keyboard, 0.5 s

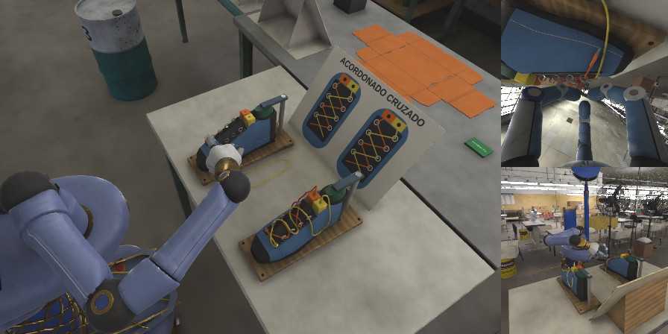R -89 723 625, -21 47 85, -97 -3 -23, 13, tips 0 -15 132, 13 7 132, -12 7 132. Base. Camera 856, 0 79 61, 100 0 0

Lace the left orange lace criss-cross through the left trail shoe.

> d4 f3 s5 i7 q5 j3
